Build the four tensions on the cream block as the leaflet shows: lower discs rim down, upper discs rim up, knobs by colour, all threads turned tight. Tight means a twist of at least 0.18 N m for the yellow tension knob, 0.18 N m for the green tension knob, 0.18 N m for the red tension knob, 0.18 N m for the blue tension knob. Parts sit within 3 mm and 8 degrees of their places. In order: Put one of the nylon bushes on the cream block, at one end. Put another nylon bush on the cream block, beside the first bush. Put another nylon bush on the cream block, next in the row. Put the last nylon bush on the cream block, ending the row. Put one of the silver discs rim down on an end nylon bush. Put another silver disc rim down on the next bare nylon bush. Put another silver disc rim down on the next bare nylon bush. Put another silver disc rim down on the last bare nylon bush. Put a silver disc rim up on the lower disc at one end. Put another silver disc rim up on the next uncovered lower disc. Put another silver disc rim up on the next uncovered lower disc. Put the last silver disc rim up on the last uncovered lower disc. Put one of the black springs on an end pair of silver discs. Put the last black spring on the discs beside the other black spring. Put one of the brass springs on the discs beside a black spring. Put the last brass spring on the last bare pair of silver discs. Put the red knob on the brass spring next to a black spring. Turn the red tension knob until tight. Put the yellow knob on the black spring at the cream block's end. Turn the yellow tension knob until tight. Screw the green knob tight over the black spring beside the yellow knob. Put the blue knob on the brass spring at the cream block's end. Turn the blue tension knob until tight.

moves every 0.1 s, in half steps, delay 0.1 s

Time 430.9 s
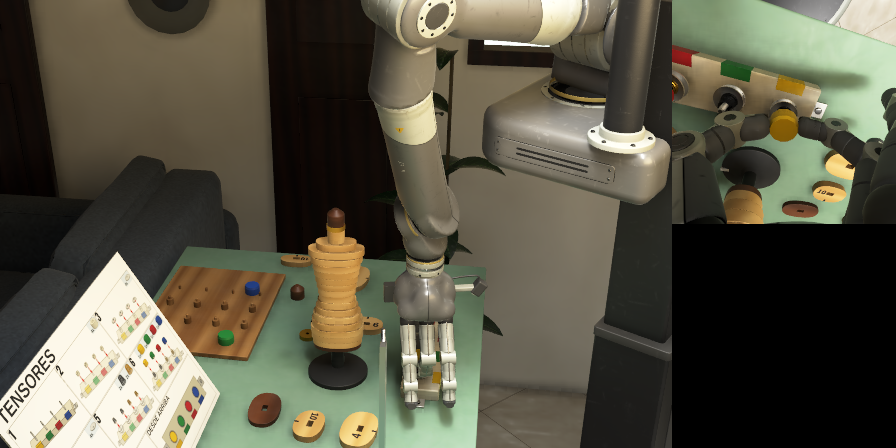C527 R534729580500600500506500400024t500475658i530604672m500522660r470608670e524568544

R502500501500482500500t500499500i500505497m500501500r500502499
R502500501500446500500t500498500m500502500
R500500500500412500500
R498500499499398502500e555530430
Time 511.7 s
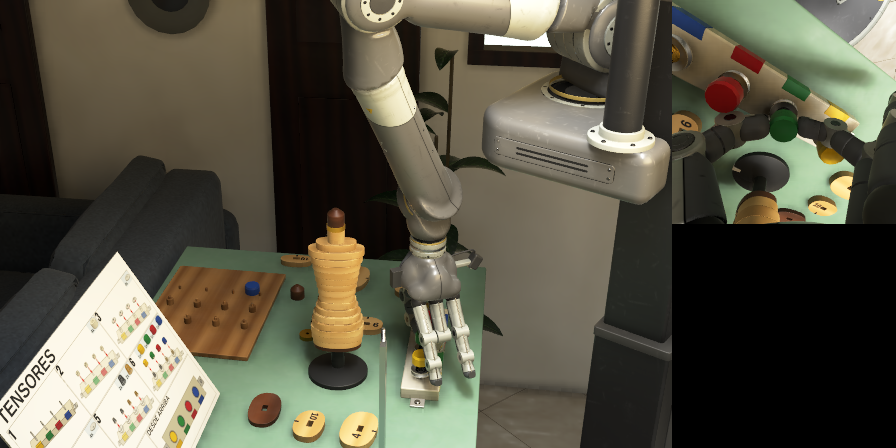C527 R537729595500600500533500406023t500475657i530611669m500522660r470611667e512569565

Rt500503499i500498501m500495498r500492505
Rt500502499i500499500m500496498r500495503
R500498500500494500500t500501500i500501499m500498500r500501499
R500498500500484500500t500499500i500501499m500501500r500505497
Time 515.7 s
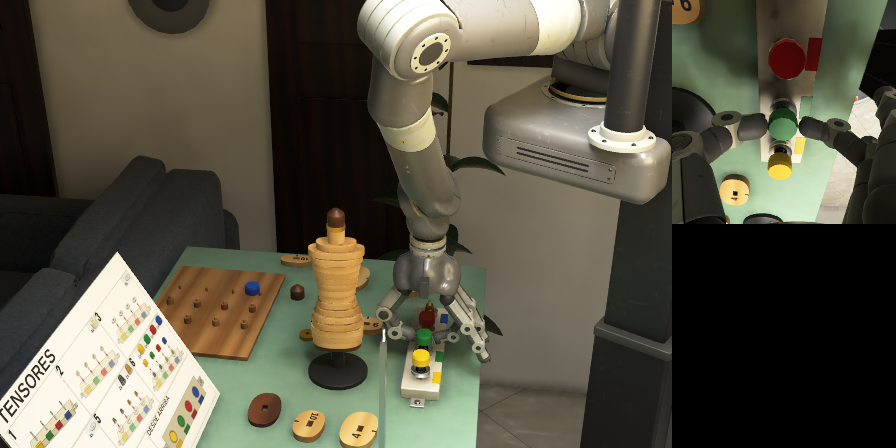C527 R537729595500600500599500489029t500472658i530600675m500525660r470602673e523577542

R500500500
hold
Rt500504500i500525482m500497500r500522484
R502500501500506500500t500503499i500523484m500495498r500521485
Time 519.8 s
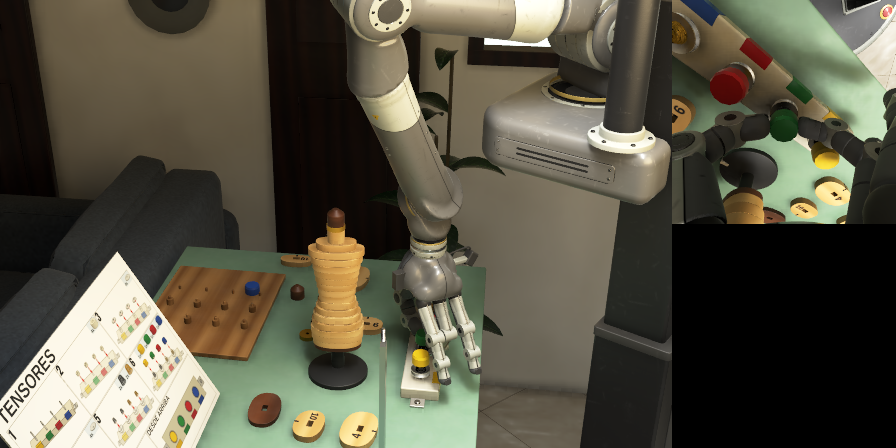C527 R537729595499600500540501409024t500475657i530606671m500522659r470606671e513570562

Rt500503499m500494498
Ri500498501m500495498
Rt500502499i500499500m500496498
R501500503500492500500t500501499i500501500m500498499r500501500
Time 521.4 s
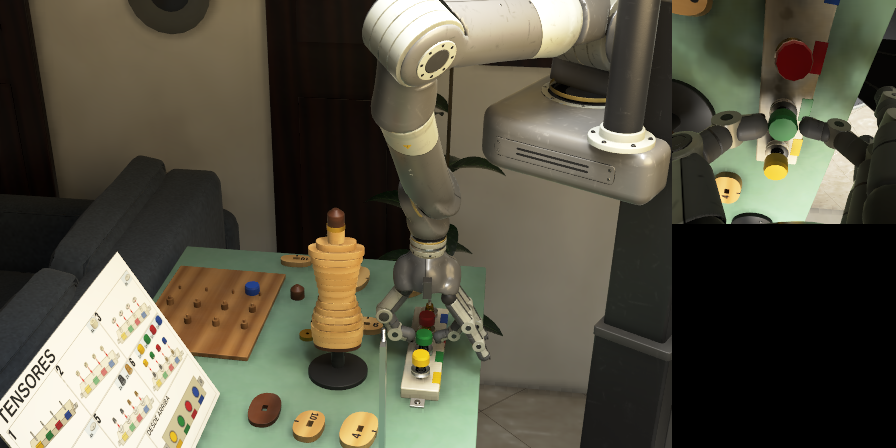C527 R537729595500600499600500492030t500472658i530601675m500525660r470600675e525579540

R501498503500518500500t500504499i500522484m500495498r500523484
R499498502500550500500t500508497i500513490m500488495r500514490
R502500501500580500500t500510496i500495503m500485493r500495504
R502500501500592500500t500509496i500492506m500486493r500492506e464470559
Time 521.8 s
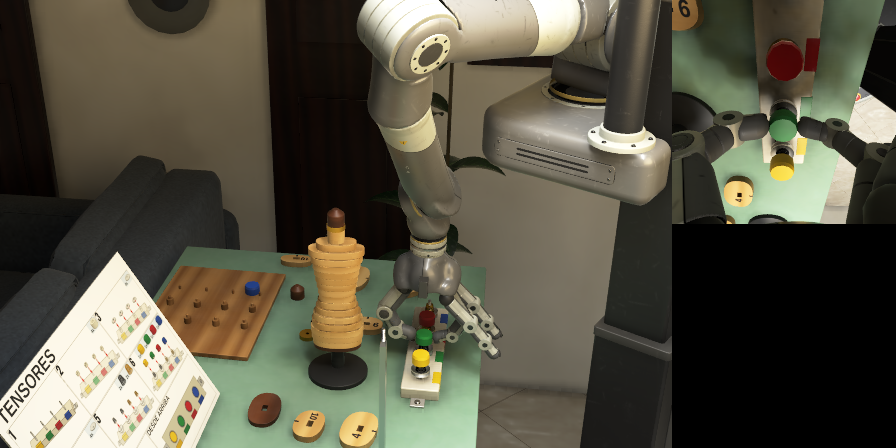C527 R537729596500600500596500473026t500474658i530620661m500523660r470620661e522577544

R500498500501594498500t500509496i500492505m500487494r500492506
R499500502501594498500t500508497i500492505m500488495r500492505
R499498502498586499500t500507497i500492505m500489495r500492505
R499498502498554499500t500506498i500492505m500490496r500492505
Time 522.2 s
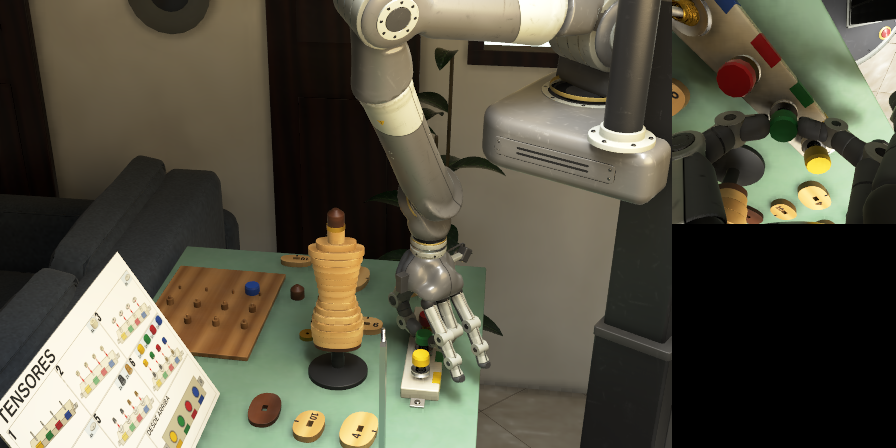C527 R537729595500600500554500416024t500475657i530610668m500522659r470611668e514571559

Rt500505498i500492504m500491496r500492504
Rt500504498i500492504m500492497r500493503
Ri500493504m500493497r500495503
Rt500503499i500497502m500495498r500497501
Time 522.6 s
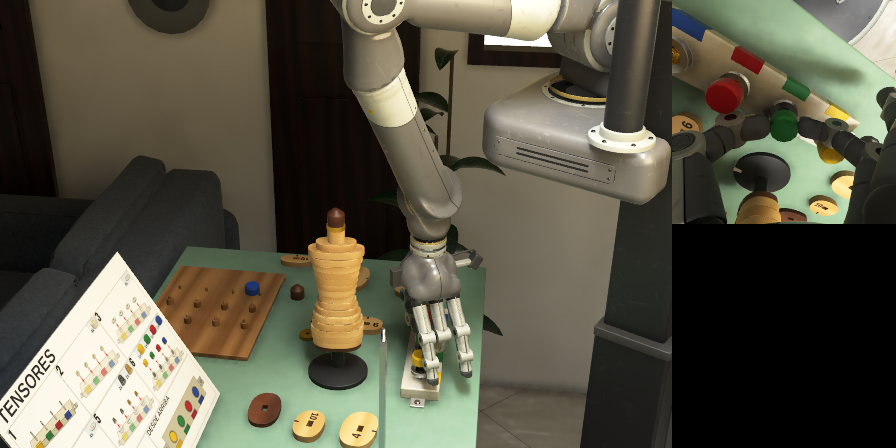C527 R537729595500600500533500405024t500475657i530600673m500523660r470600674e512569565

R500500500500494500500t500501499i500501499m500498499r500501500
R500500500500482500500t500499500i500504498m500499500r500502499
R500500500499452502500t500498500m500501500
R500500500499420502500t500498500m500501500r500502499
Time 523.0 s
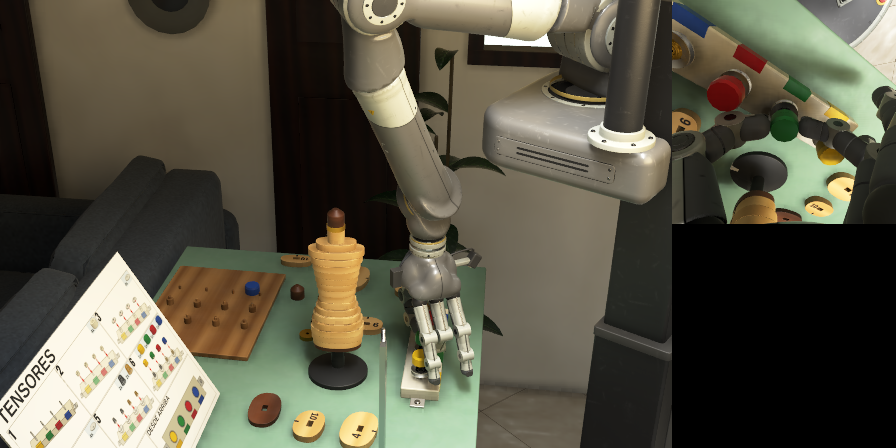C527 R537729596500600500539500408026t500475657i530598674m500524660r470600674e512569564

R502500501502406501500e537526420
R500500500502406501500
R500500500500406500500
R500500500500412500500e543534433
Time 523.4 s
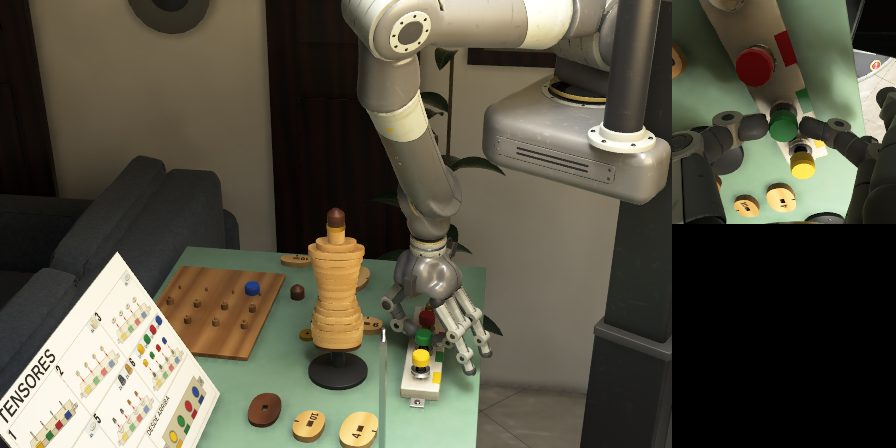C527 R537729596500600500587500451029t500473657i530601673m500525660r470601673e519574549

R500500500499448502500
R501500498499484502500
hold
hold
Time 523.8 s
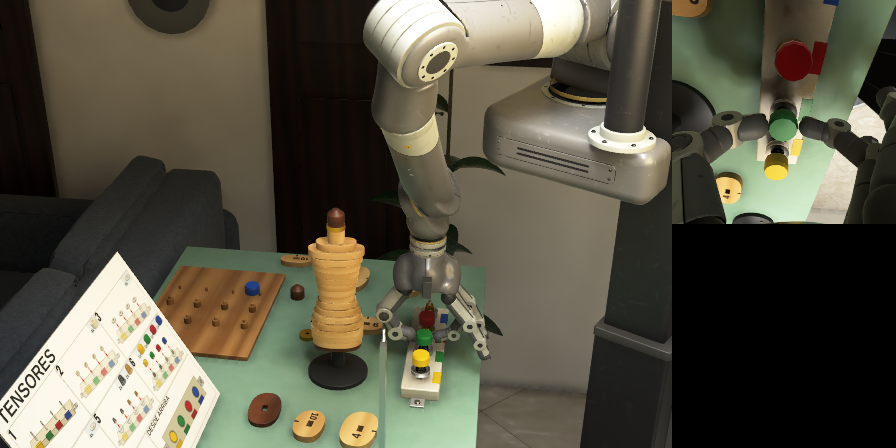C527 R537729595500600500600500492029t500472658i530601673m500525660r470601673e525579540

R502500501500506500500t500503500i500524484m500497500r500523483
R502500501500516500500t500504499i500522485m500496498r500522485
R502500501500548500500t500507498i500513492m500490496r500513491
R502500501500580500500t500509496i500494504m500487493r500493505
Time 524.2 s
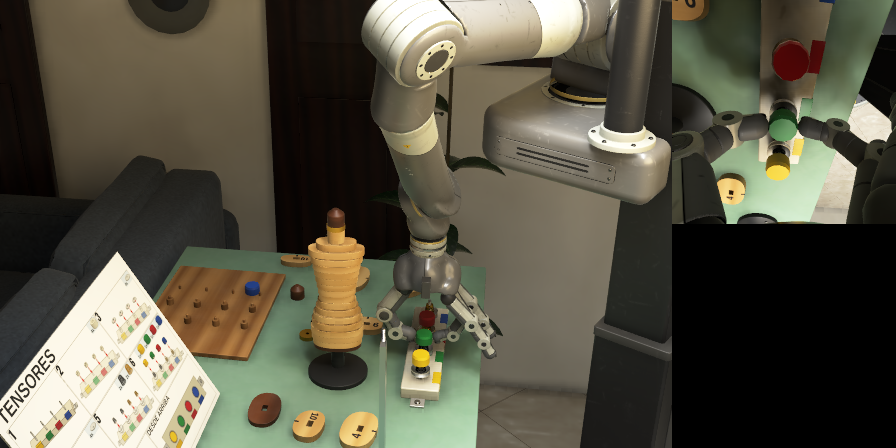C527 R537729595500600499599500486027t500473658i530617663m500523660r470617663e524579541

R502500501500594500500i500492506m500488494r500492506
R502500501501594498500t500509497i500492506m500488495r500492506
R502498501501594498500t500508497i500492505m500489495r500492505
R502498501498588499500i500492505m500490496r500492505
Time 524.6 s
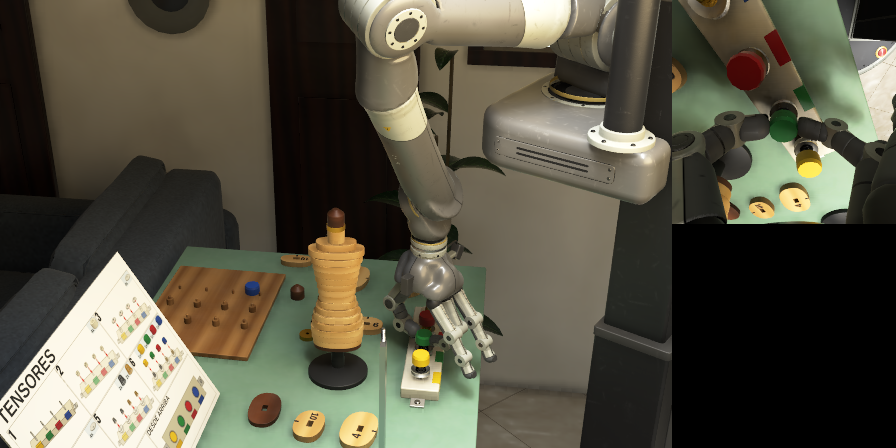C527 R537729595500600500569500428023t500475657i530613666m500522659r470613666e516573554

R502498501498552499500t500506497i500492505m500490496r500492505
R502498501500516500500t500506498i500492505m500492497r500492505
Rt500505498i500492504m500492497r500492505
Rt500504498m500493497r500494503
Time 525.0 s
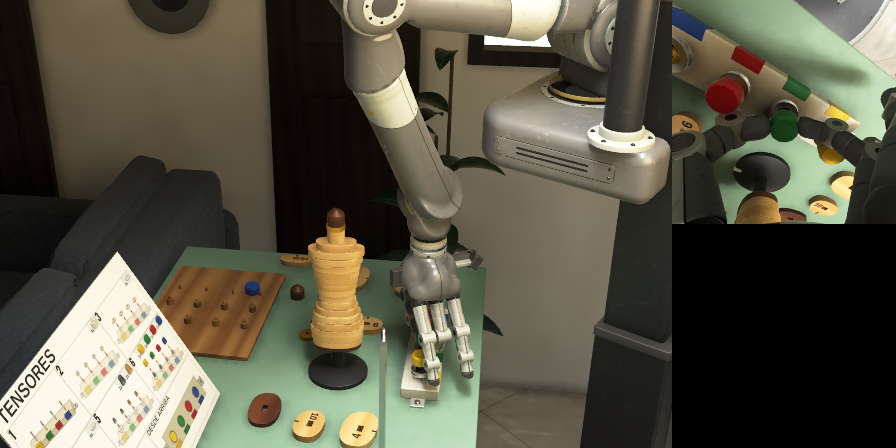C527 R537729595500600500532500405024t500475657i530604672m500523660r470604672e512570564

Rt500503499i500498501m500495498r500498501
R500500500498492499500t500501499i500503499m500498499r500502499
R500500500500482500500t500499500i500504498m500501500r500504498
R500500500500450500500t500498500m500502500e519514454
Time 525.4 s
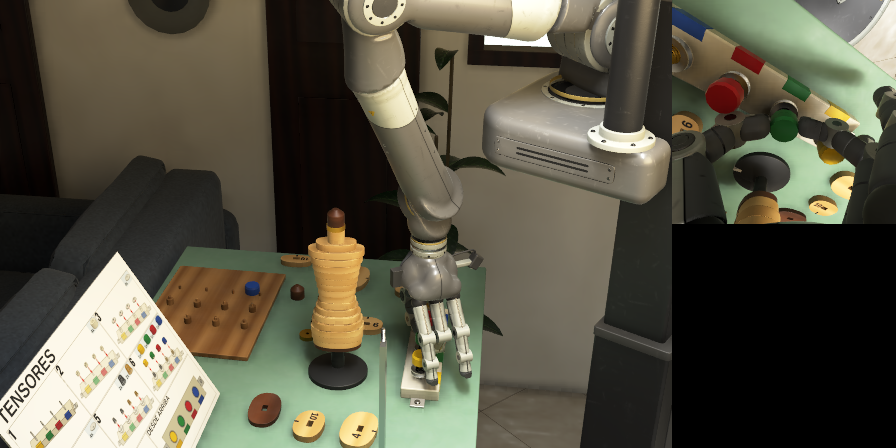C527 R537729595500600500534500406025t500475658i530600674m500523660r470599675e512570564

R500500500500418500500t500498500
R500500500500406500500
R500500500499406502500
R500500500499406502500
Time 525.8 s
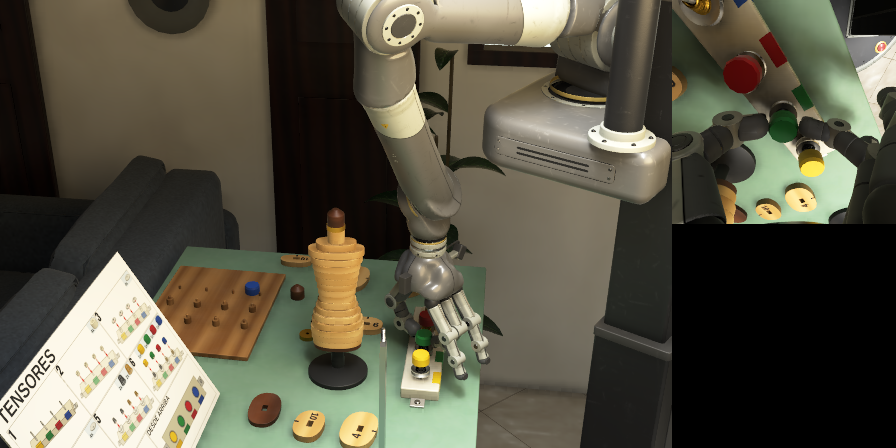C527 R537729596500600500577500437029t500473658i530602673m500525660r470602673e517573552

R501500498502412501500
R501500498502446501500
hold
hold
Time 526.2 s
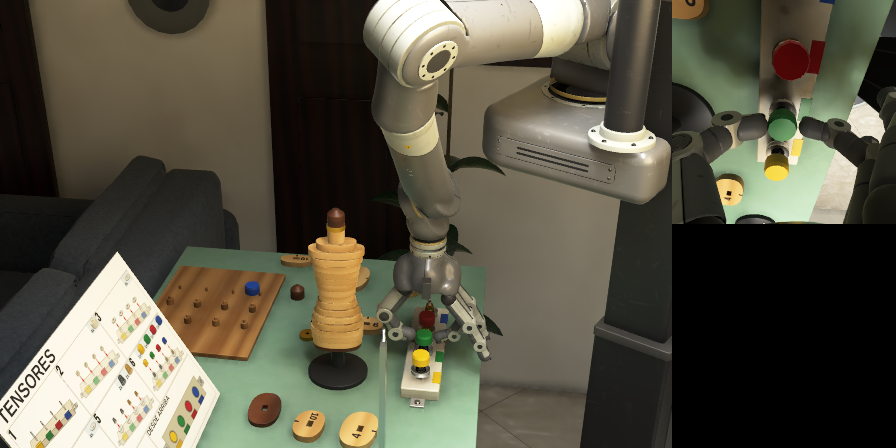C527 R537729595500600500600500492029t500472658i530602673m500525660r470602673e525579539

hold
R500500500500506500500t500501500i500523484m500497500r500523483
R500500500500518500500t500504499i500521485m500496498r500521485
R499500502500548500500t500508498i500512492m500490496r500513491
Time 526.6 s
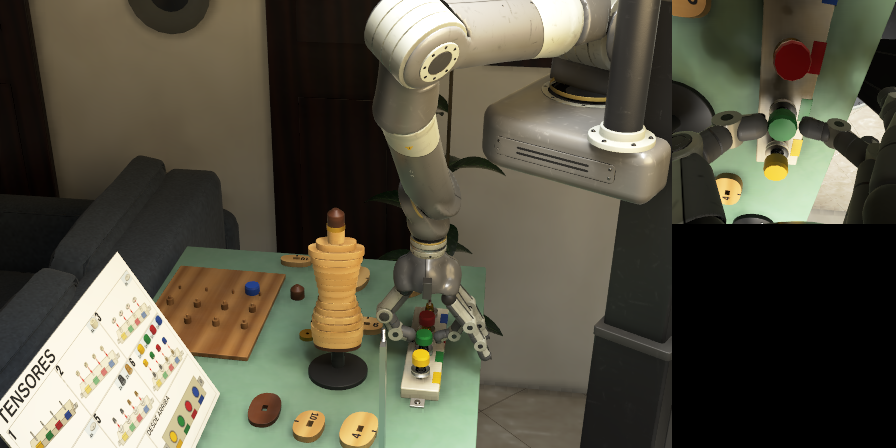C527 R537729595500600500600500490029t500472658i530606671m500525660r470605671e525579540

R501500503500578500500t500511496i500498501m500486493r500494504
R502500501500592500500i500494505r500492506
R502498501500596500500i500495504m500487494r500492506e466474566
R502498501498596499500t500508497i500496503m500489495r500492505
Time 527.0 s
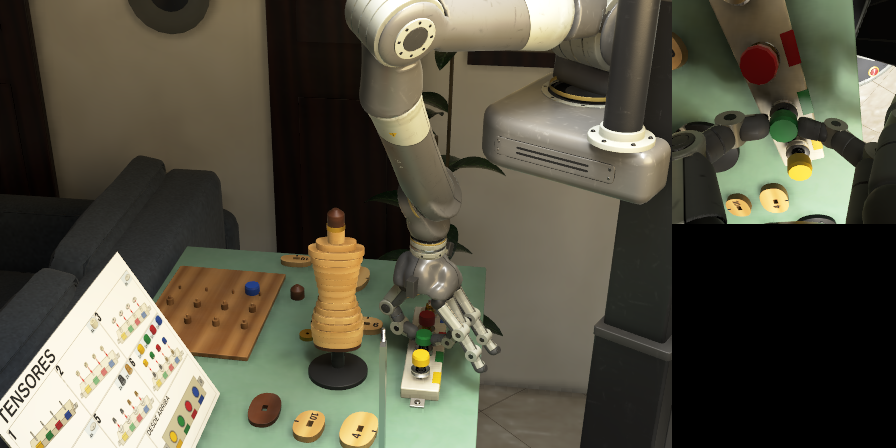C527 R537729595500600500581500442023t500475657i530613666m500522659r470614665e518574550

R502498501498586499500t500507497m500490496r500492505
R502498501500552500500t500506497i500497502m500491496r500492505
R502498501500518500500t500505498m500492497r500492505
Rt500504498m500493497r500492504
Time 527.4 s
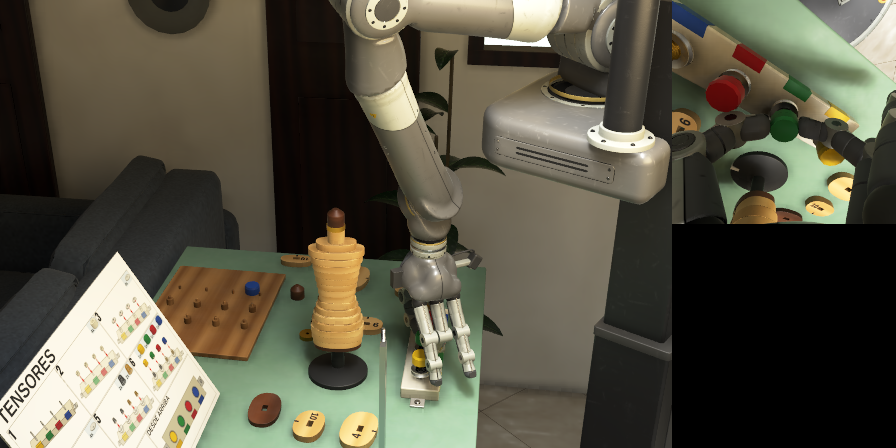C527 R537729595499600500534500406023t500475657i530610669m500522659r470605671e513570562

Ri500499500m500494497r500493504
R502498501498496499500t500503499i500499501m500496498r500497501
R502498501500492500500t500501500i500501500m500498500r500502499
R500500500500482500500t500499500m500499500r500504498
